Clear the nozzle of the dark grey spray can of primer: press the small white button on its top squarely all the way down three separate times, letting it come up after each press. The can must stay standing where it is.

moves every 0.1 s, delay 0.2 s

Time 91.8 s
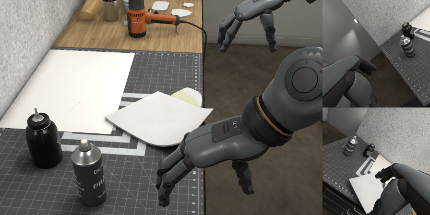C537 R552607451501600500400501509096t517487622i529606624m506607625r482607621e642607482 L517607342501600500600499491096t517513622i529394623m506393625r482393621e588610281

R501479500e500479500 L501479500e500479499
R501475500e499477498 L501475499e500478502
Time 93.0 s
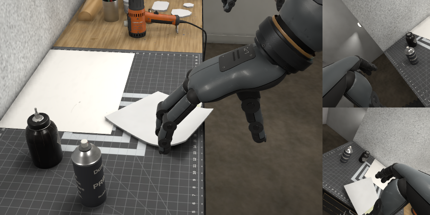C537 R552579450501600500400501509096t517487622i529606624m506607625r482607621e641581482 L517580342501600500600499491096t517513622i529394623m506393625r482393621e587584282

R500497500
hold
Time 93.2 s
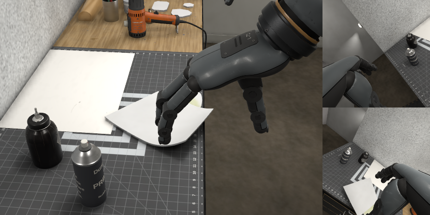C537 R552577451501600500400501509096t517487622i529606624m506607625r482607621e642578482 L517577342500600500600500491096t517513622i529394623m506393625r482393621e588580281

hold
hold
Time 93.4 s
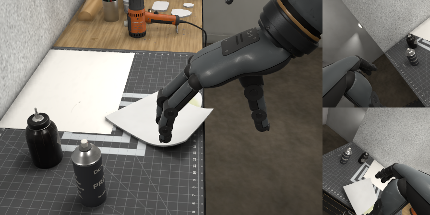C537 R552577450501600500400501509096t517487622i529606624m506607625r482607621e642577482 L517577342501600500600499491096t517513622i529394623m506393625r482393621e588580281

hold
hold
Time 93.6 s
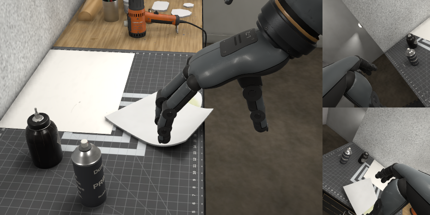C537 R552577451501600500400501509096t517487622i529606624m506607625r482607621e642578482 L516577342501600500600499491096t517513622i529394623m506393625r482393621e588580281

Lm500512501r501507501
Lm500543489r503532498
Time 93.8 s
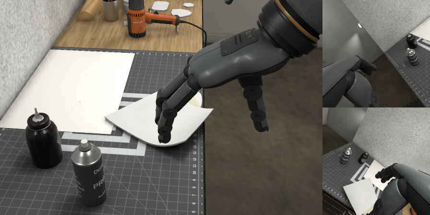C537 R552577451501600500400501509096t517487622i529606624m506607625r482607621e642578482 L517577342501600500600499491096t517513622i529394623m506393625r482393621e588580281

Li500501500m500559465r505561475
Lm500546455r504558450
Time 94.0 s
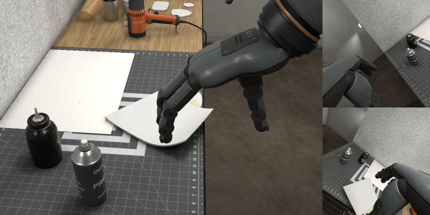C537 R552577451501600500400501509096t517487622i529606624m506607625r482607621e642578482 L517577342501600500600499491095t517513622i529394623m506409624r483403622e588580281

Lm500522465r502534453
Lm500506484
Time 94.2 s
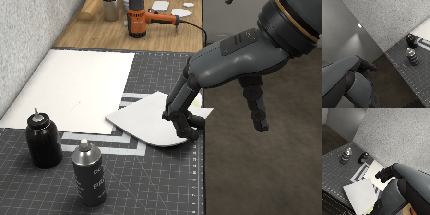C537 R552577451501600500400501509096t517487622i529606624m506607625r482607621e642578482 L517577342501600500600499491073t517513622i529395624m506451595r487452599e588580281

Lm500502493r500501491
Lm500501495r500500495
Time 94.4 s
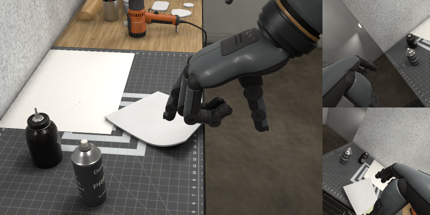C537 R552577451501600500400501509096t517487622i529606624m506607625r482607621e642578482 L517577342501600500600499491071t517513622i529395624m506455581r487460575e588580281

L497502503t500495501i499510501r500499496
L491505510500500501500t500490502i499515502m500500498r500499497
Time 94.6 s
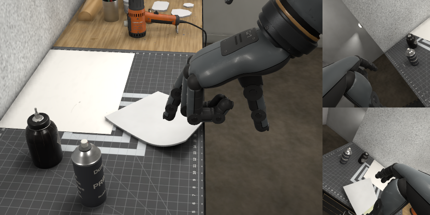C537 R552577451501600500400501509096t517487622i529606624m506607625r482607621e642578482 L517577342501600500600499491071t517513622i529395624m506456577r487461570e588580281

L482510519500500502500t500489501i499515501
L475516528501500503500t500488500i499513500
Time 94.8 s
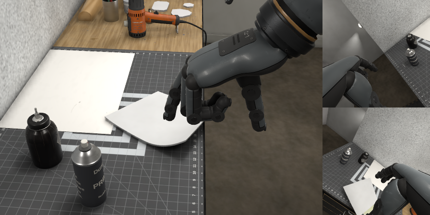C537 R552577450501600500400501509096t517487622i529606624m506607625r482607621e642578482 L516578343500600500600500491065t517510623i528401624m506457575r487460568e587580281

L471520531501500503500t500488500i499511500
L471523531501500503500t500487500i499512500
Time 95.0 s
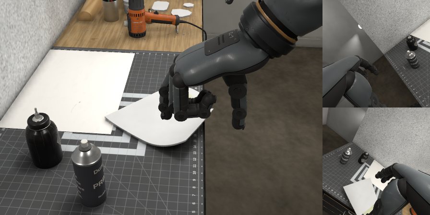C537 R552577450501600500400501509096t517487622i529606624m506607625r482607621e642578482 L511580348499600500600501491053t517503624i527410625m506456575r487460567e585581284

L472524531501500503500t500486500i499512500
L473525530501500504500t500488500i499511500
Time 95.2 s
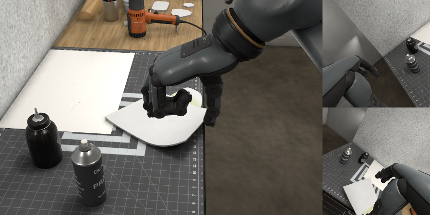C537 R552577451501600500400501509096t517487622i529606624m506607625r482607621e642578482 L503586357496600501599504491039t517494623i527419625m506456575r487460567e579583291

L474525529501500504500t500490500i500505500
L474527529501499503500t500492500i500503500e489509524
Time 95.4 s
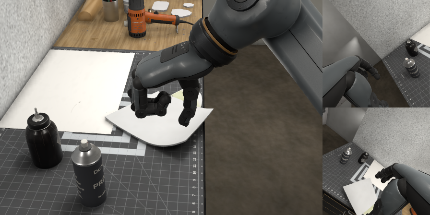C537 R552577451501600500400501509096t517487622i529606624m506607625r482607621e642578482 L497592363494600502599506491027t517485623i526427625m506456575r487460567e576585297

L473529529501499504500t500498500i499507499r500500499e490509525
L474529528501500504500t500502500i500501500r500500499
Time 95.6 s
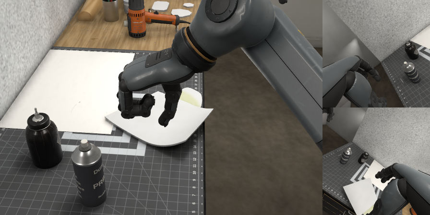C537 R552577450501600500400501509096t517487622i529606624m506607625r482607621e642578482 L492596368493600502599507491023t517482624i526429625m506456575r487460567e575587299

L475529527501500504500t500498500r500500499
L475530527501500504500r500500501
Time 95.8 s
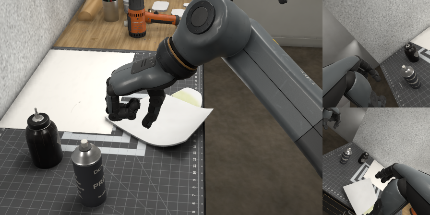C537 R552577451501600500400501509096t517487622i529606624m506607625r482607621e642578482 L486603375490600503599510491019t517479624i525432625m506456575r487460566e573589305

L475532526501500503500r500500501
L476532526501500503500
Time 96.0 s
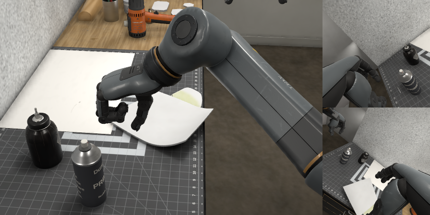C537 R552577450501600500400501509096t517487622i529606624m506607625r482607621e642578482 L479611382487599503599513491019t517479624i526430625m506456575r487460566e570593315

L478531524501500504500
L481530521500500504500
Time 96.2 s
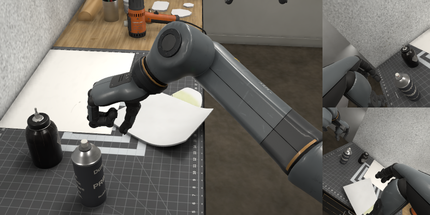C537 R552577450501600500400501509096t517487622i529606624m506607625r482607621e642578482 L475617386486599504599514491018t517478624i526430625m506456575r487460567e569595318

L484525517500500503500
L489518512501500502500
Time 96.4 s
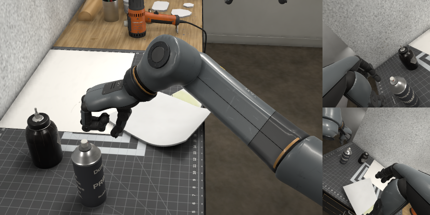C537 R552577451501600500400501509096t517487622i529606624m506607625r482607621e642578482 L469625393483599504598517491018t517477624i526430625m506456575r487460567e568601329

L494511506
L497505502
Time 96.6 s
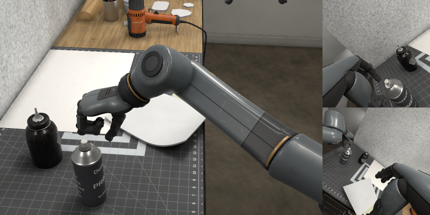C537 R552577451501600500400501509096t517487622i529606624m506607625r482607621e642578482 L466630396482598504598518491018t517477624i526430625m506456575r487460567e569604334

hold
L500499500500500501500
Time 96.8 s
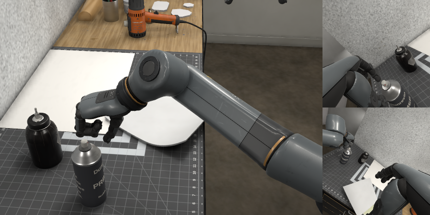C537 R552577451501600500400501509096t517487622i529606624m506607625r482607621e642578482 L466631396482598505598518492018t517477624i526430625m506456575r487460567e569604335

hold
hold
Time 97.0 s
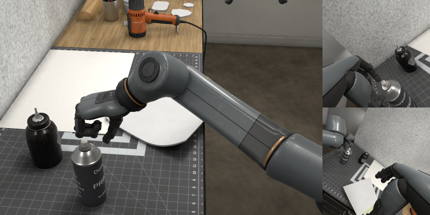C537 R552577450501600500400501509096t517487622i529606624m506607625r482607621e642578482 L466631396482598505598519492018t517477624i526430625m506456575r487460567e569605336

L498506499
L497512499
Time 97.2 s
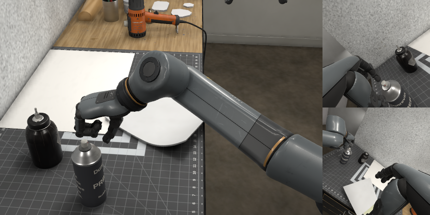C537 R552577451501600500400501509096t517487622i529606624m506607625r482607621e642578482 L466631396481598505598519492018t517477624i526430625m506456575r487460567e569605336

L498515500
L500516500
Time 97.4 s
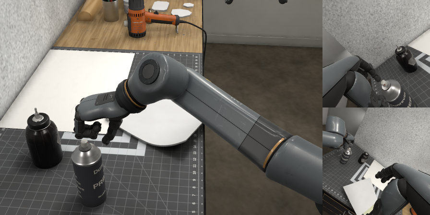C537 R552577451501600500400501509096t517487622i529606624m506607625r482607621e642578482 L465633396481598505598519492018t517477624i526430625m506456575r487460567e569606336

L501517499e497504492
L501521499
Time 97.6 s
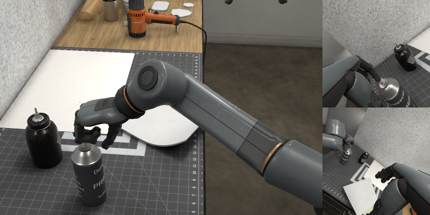C537 R552577451501600500400501509096t517487622i529606624m506607625r482607621e642578482 L465636396480598505598520492018t517477624i526430625m506456575r487460567e568607335

L500520499i500502500
L498518499
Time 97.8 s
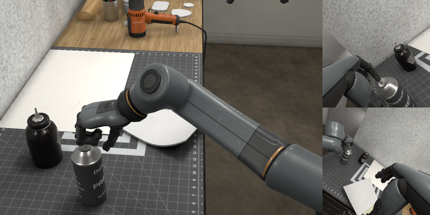C537 R553576450500600500400500508096t517487622i529606624m506607625r482607621e642577482 L466637396479598505597522492019t517477624i526427625m506456575r487460567e568607333

L496511500i500506500
L496504500
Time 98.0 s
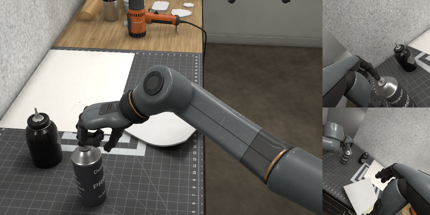C537 R553576450500600500400500509096t517487622i529606624m506607625r482607621e642577482 L466637396478597506597522492020t517477624i526426625m506456575r487460567e568607332

L497497500i500505500
L499492500i500504500
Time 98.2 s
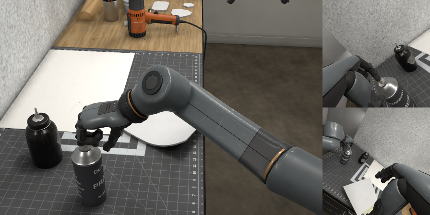C537 R552577451501600500400501509096t517487622i529606624m506607625r482607621e642578482 L465636396479598506597521492018t517477624i526429625m506456575r487460567e568607333

L500493500
L501495500i500499500
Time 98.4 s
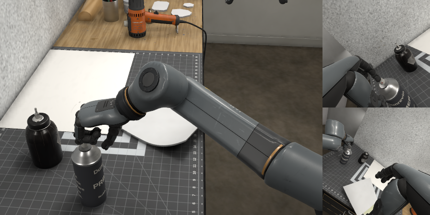C537 R552577451501600500400501509096t517487622i529606624m506607625r482607621e642578482 L465635396481598505598520492017t517477624i525432625m506456575r487460567e568606335

Li500498500
L500500500
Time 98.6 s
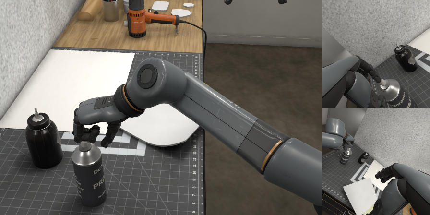C537 R552577451501600500400501509096t517487622i529606624m506607625r482607621e642578482 L465634396481598505598519492016t517477624i525433625m506456575r487460567e569606336

L500508500
L501515500i500499500
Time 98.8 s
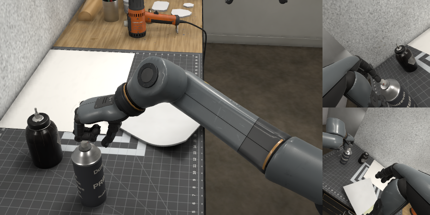C537 R552577450501600500400501509096t517487622i529606624m506607625r482607621e642578482 L465634396481598505598519492017t517477624i526431625m506456575r487460567e569606336

L501517499
L501521498
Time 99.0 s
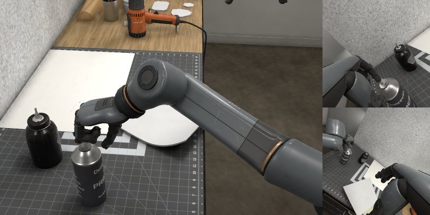C537 R552577451501600500400501509096t517487622i529606624m506607625r482607621e642577482 L465636396480598505598520492017t517477624i526430625m506456575r487460567e568607334

L499520499
L498518499
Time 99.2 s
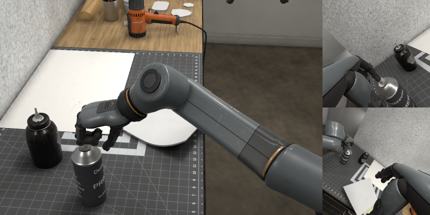C537 R553577450501600500400500508096t517487622i529606624m506607625r482607621e642577482 L466636396479598505597521492018t517477624i526428625m506456575r487460567e568607334

L497511500i500504500
L496504500
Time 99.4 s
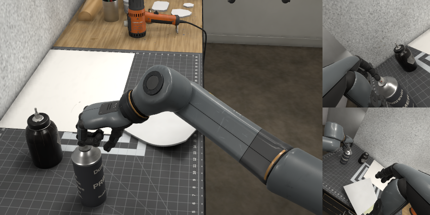C537 R553577450500600500400500509096t517487622i529606624m506607625r482607621e642577482 L466637396478597506597522492019t517477624i526427625m506456575r487460567e567608332

L497497500i500504500
L498492500i500503500
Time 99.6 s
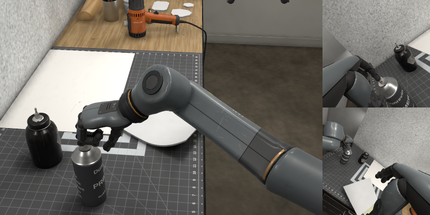C537 R553577450501600500400501509096t517487622i529606624m506607625r482607621e642578482 L465636396479598506597522492018t517477624i526428625m506456575r487460567e568608332

L499493500
L501495500i500499500
